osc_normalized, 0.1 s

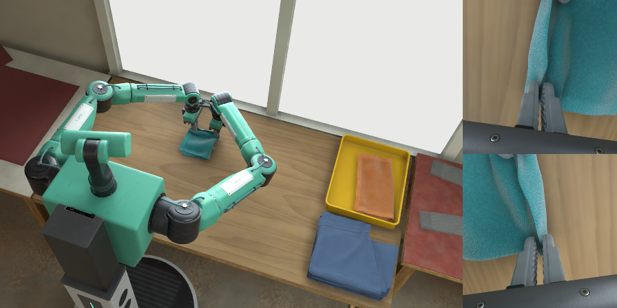R 693 -139 42, -2 8 -100, 100 0 -2, 8. L 689 -37 44, -2 -7 -100, -100 0 2, 4. Base. Camera -609 -608 1780, 56 17 -81, 33 -94 3

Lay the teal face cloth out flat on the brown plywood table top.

[0.017, -0.001, -0.010, 0.000, 0.000, 0.000, 0.88, 0.013, 0.000, -0.009, 0.000, 0.000, 0.000, 1.00, 0.000, 0.000, 0.000]
